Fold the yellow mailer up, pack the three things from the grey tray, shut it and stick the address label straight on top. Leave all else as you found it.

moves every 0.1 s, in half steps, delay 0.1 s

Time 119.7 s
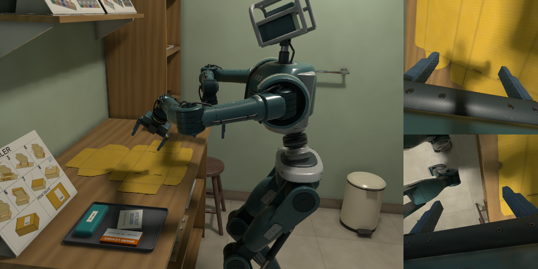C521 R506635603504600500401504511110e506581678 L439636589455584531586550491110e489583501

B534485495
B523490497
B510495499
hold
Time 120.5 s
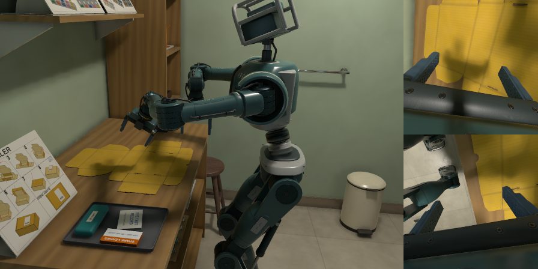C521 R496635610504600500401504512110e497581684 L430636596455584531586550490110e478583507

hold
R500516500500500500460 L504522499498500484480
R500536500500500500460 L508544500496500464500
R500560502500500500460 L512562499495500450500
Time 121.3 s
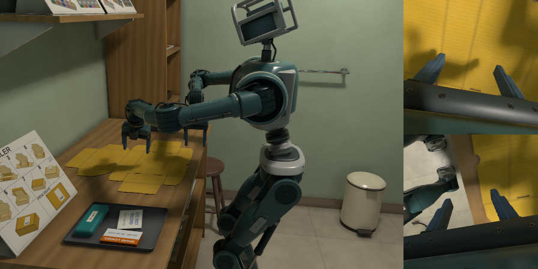C521 R497652610504600499401504511056e498590684 L433654596502597526599501489090e476591520

R500508500500500500460
R500500500500502500468
hold
R500500500500500500500
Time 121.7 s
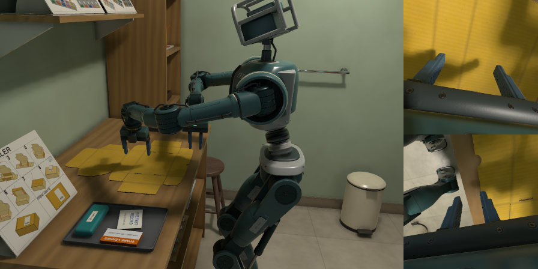C521 R497653610504600499401504512020e499590685 L433654596503597526599500489090e476592521

R500500500
R502516500 L500514500
R504540499500502502500 L502534502
R508560500 L505550503
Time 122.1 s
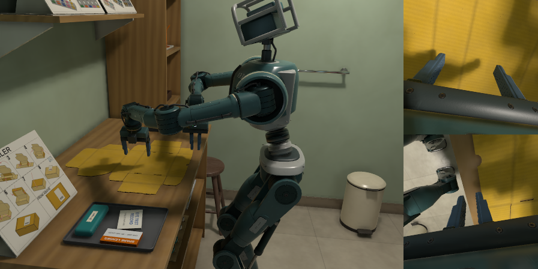C521 R497656610503600500401503512020e499593684 L434657596503597526599500489090e476593522

R508566500500502502500 L504554501
R506560499500502500500 L504550501
R503548497 L502540500
R502532500 L500524502
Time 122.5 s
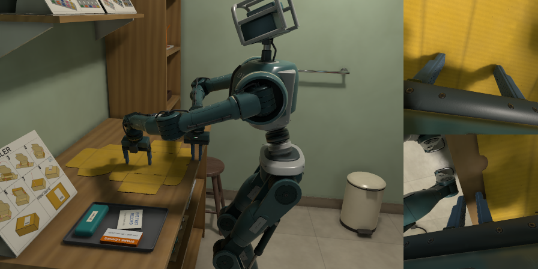C521 R498668610503600500401503513020e500599683 L434666596503597526599500489090e477598523

L500520500
hold
hold
R494512501
R488508501
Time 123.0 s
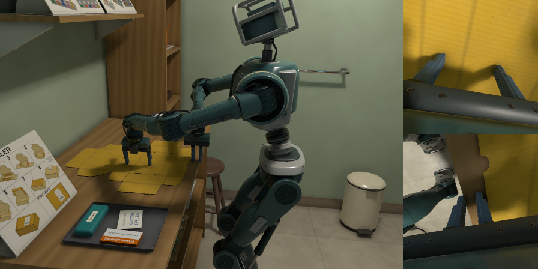C521 R498668610502600500401502513020e500599683 L434666596503597526599500489090e477598524

R478508503
R472506504500502502500
R470494505501502506500e496488501
R480480502500500510500e494480501
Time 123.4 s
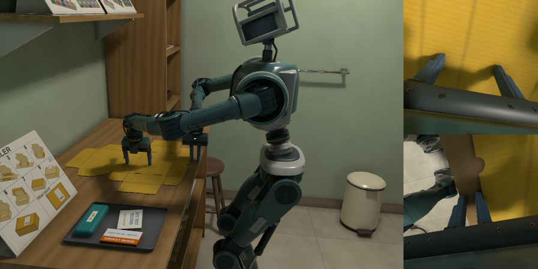C521 R496668610502600500401502514018e500598683 L434666596502597526599500489090e477598524

R482466500502500526500e492476500
R473460500504500544500
R457458501505500550500
R439456503504500546500
